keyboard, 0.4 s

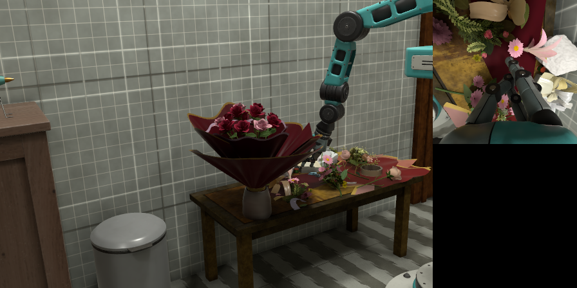R 333 504 1542, -31 92 25, -34 -35 87, 0, tips 0 21 114, 19 8 131, 0 27 130, -19 3 130. Camera 604, -1 25 97, 100 6 0

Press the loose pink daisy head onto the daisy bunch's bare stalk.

> a14 f15 w13 i6 q13 l1 thumb 0 0 -1
